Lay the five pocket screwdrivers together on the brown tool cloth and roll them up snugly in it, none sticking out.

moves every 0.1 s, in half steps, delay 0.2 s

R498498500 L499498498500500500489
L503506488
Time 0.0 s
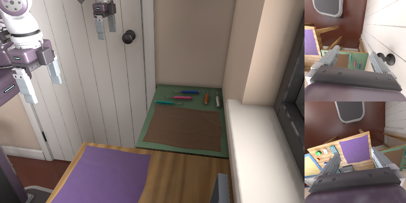C534 R423580381500600500529500596094e369484364 L450577491499600500529500596094e396486461

L510518476500500500480
L518532459
L524542444500500500481
L528548437
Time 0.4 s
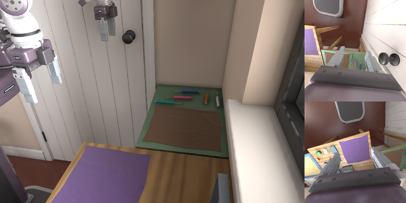C534 R423580382500600500529500596094e369484364 L452580487499600500529500596063e398486461

L528548437500500498490
L523540446
L516530459
L508518475
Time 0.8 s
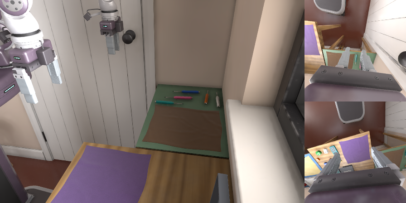C534 R424580382500600500529500596094e369484364 L458591474499600501529499596033e405490457

hold
L499498498
hold
hold
hold
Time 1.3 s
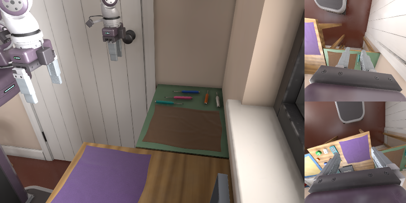C534 R423580382500600500529500596094e369484364 L460595469500600501529500596033e408492456

hold
R497498497 L495494497
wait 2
L498498500
hold
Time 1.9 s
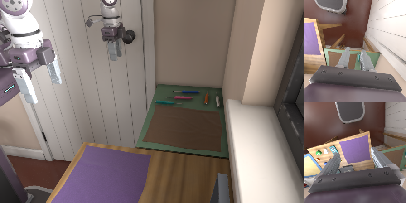C534 R423580381500600500529500596094e369484364 L460594469500600500529500596033e408492455

B500501500
B502507496
B507517491
B511528485
B515538480
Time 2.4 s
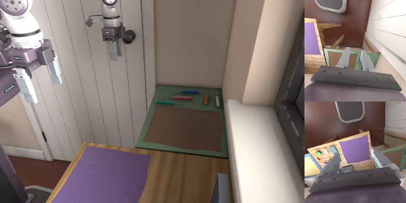C534 R424580382500600500529500596094e370484365 L460594469500600501530499596033e409492456

B518546475
B521553472
B523557470
B524559469
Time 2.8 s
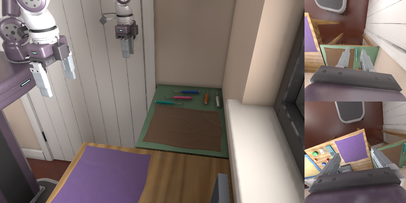C534 R433580390500600500535500594094e378484376 L475594475500600501535499594033e422492465

B523558469
B522555470
B520550473
L495496495500500500500 B518544476
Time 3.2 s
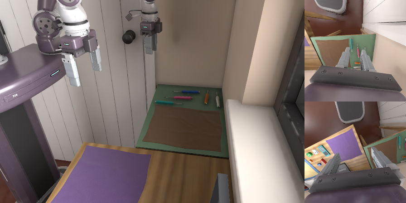C534 R449580403500600500544500590094e393484394 L499594484500600501544500590033e446492478

B514535481
B510526487
B505515492
hold
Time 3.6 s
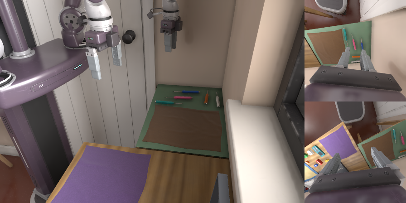C534 R463580411500600500550501587094e405484406 L518595488499600500550500586033e464492487

hold
hold
hold
hold
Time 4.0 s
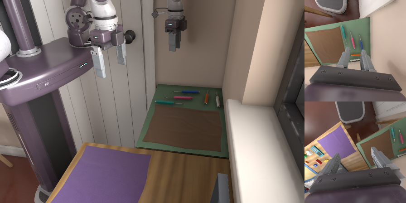C534 R464580412500600500551500586094e407484409 L521594489499600500552500586033e467491488

hold
hold
L494496499
hold
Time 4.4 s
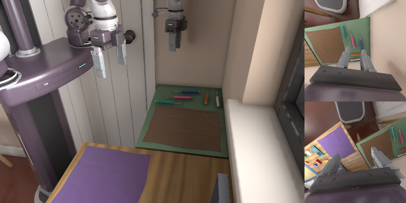C534 R465580413500600500551500586094e408484409 L522595489499600500552500586033e468492488

hold
R498502500 L498502500
R498514500e500514500 L498512500e500514500
R496530499e500532500 L496528499e500532500
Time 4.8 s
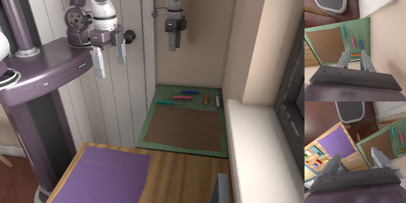C534 R464580412500600500551500586094e408484409 L521594489499600500552500586033e468492488

R496538499e500540500 L496538499e500542500
R498540500e500540500 L498540500e500542500
R498534500e498540500 L498534500e498538500
R496520499e496526499 L496520499e498524500
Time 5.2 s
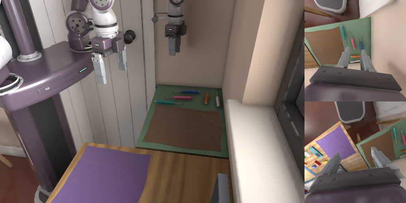C534 R465586413500600500551500586094e408490409 L521600489499600500552500586033e468498488

hold
hold
hold
hold
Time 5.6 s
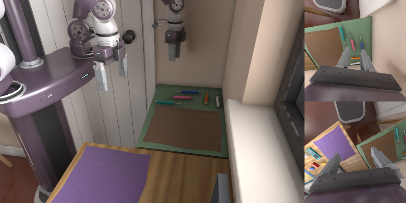C534 R465591412500600500551500586094e408495409 L521606489499600500552500586033e468503488

hold
R490498483 L506524493500492500500
R479498466 L513552487500482500500
R475498457 L521576480500474500500
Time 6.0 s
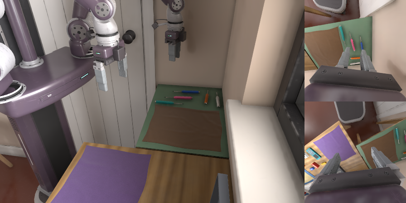C534 R465591412500600500551500586094e408495409 L521606489499600500552500586033e468503488

R474498453 L526590477500468498500
R475500457 L528598476500466498500
R479500466 L528596476499466498500
R488498481 L523578481499472496500
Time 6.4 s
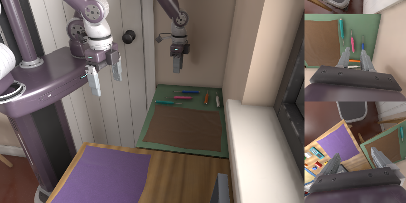C534 R460591404500600500551500586094e404494406 L526622485499600501535500594033e479513486

L515556487500480498500
R496498499 L506528493500490498500
L500508498499496498500
hold
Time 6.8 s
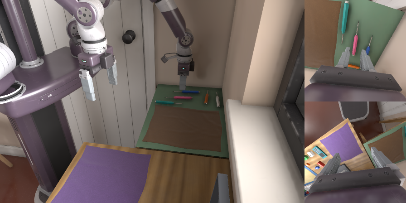C534 R458591399500600500551500586094e402493404 L531639481499600500515500599033e489526484

L496498499
hold
hold
R496498499
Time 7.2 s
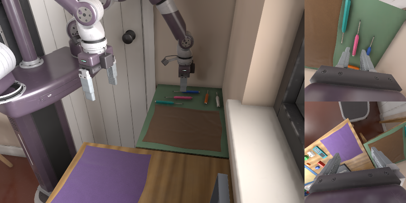C534 R457591399500600500551500586094e402493404 L531641480500600500513500599033e489527484

hold
R497498497
R497498497
hold
hold
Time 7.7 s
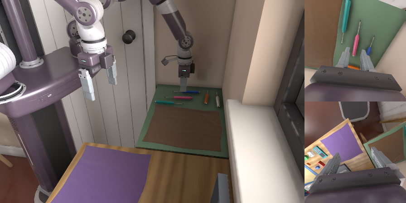C534 R457591399500600500551500586094e402493404 L531641480500600500513500599033e489527484

L498520500
L500544500
L500554500
L498550501500498500500
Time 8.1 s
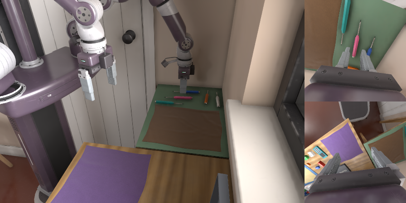C534 R457591399500600500551500586094e402493404 L531644480500600500513500599033e490528484

L498540501
L498528500
L498512500500500498500
L498506500500500498476
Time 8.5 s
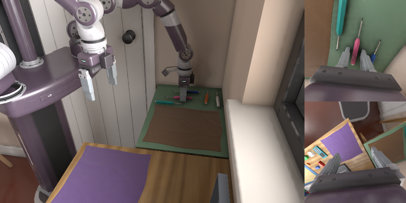C534 R457591399500600500551500586094e402493404 L532655481499600500512500599033e494537484

L498508500
L498508500
hold
hold
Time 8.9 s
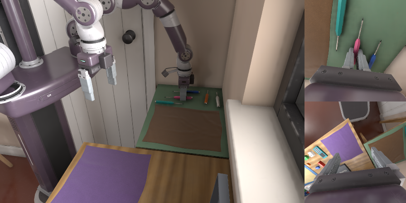C534 R457591399500600500551500586094e402493404 L532655481500600500512500599014e495538484

L499508498500500500495
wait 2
L497482497
L496460491500496500500
L497454468500470500500
L493466445500440500500
L493478426500422500500
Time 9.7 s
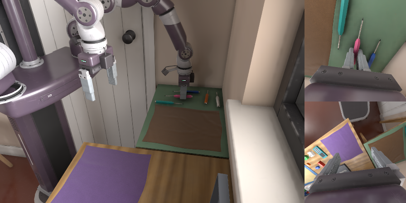C534 R457591399500600500551500586094e402493404 L532651480500600500511500599014e493534483

L495488417498414501500
L496492413498410501500
L494492414498410500500
L491492416498412500500
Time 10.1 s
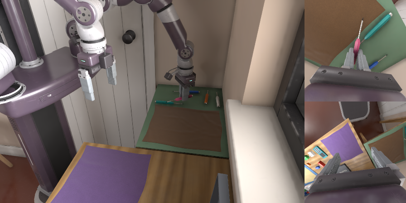C534 R457591399500600500551500586094e402493404 L531646465500600501457499590014e491531474

L493496418498416500500
L495516435498432500500
L496536456498452500500
L499540477498474500500
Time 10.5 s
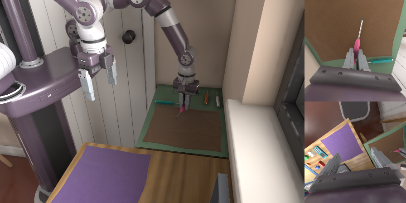C534 R457591399500600500551500586094e402493404 L529645446500600501410500544014e488533463

L499534494500492500510
L498518501500500498505
hold
hold
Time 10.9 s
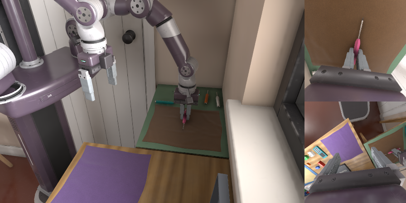C534 R457591399500600500551500586094e402493404 L529653440499600500403499523018e490540458

hold
L500498500
hold
hold
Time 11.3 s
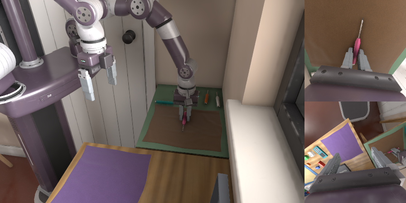C534 R457591399500600500551500586094e402493404 L529654440500600500403500523019e490540458

hold
L500476510500506500500
L503458523500518500508
L511464556500544500500
L518478587500568500509
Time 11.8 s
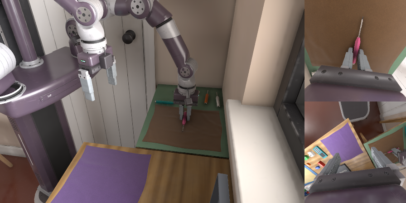C534 R457591399500600500551500586094e402493404 L529652441500600500403500525019e490539459

L523484600500578500500
L523486602502580500500
L522486604502582500500
L522486604502582500500
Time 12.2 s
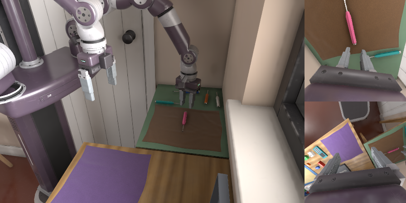C534 R457591399500600500551500586094e402493404 L533646458500600500424500565032e491534470

L523486602502580499500
L522486598500578498500
L518488580502564500500
L513490559502546500500
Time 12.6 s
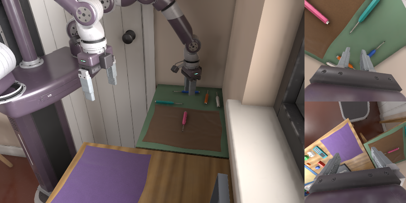C534 R457591399500600500551500586094e402493404 L539643480500600500476500597032e493533484

L505494530502526499500
hold
hold
L498498500
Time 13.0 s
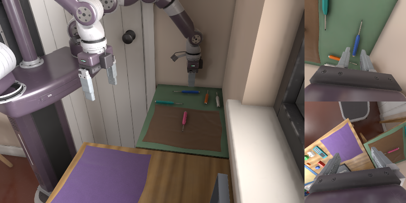C534 R457591399500600500551500586094e402493404 L543642493500600500512500599032e494534491

L498502501
L498518501500502500500
L498534501
L497540503500504500500
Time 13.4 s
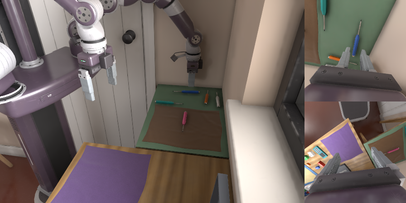C534 R457591399500600500551500586094e402493404 L543642494500600500513500599032e494534491

L497538503
L498532501
L498522500
L498510500
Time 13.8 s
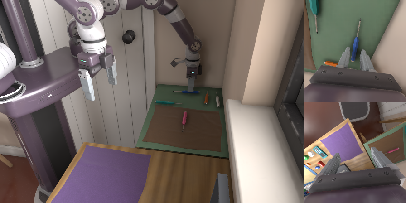C534 R457591399500600500551500586094e402493404 L543651494499600500515500599032e497540492

hold
hold
L496498499500500500477
hold
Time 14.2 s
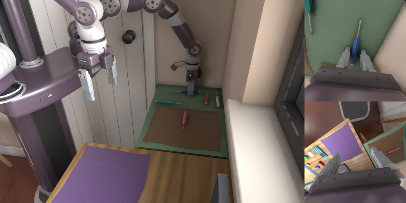C534 R457591399500600500551500586094e402493404 L543654494500600500515500599032e497543492

L498498500
hold
hold
L499498498500500500495
hold
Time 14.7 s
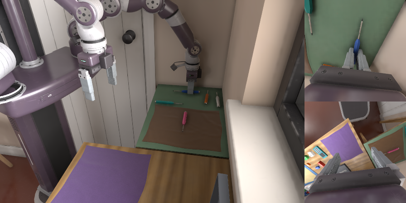C534 R457591399500600500551500586094e402493404 L543654494500600500515500599014e497543492

L498498500
hold
L498494500
L497476497
L494458490500496498500
L484460463500472500500
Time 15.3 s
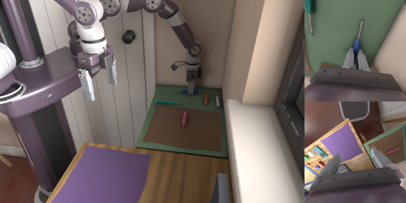C534 R457591399500600500551500586094e402493404 L543654494500600500515500599014e497543492

L473474434500446502500
L467484416500432500500
L464490411498426500500
L462494409498424501500
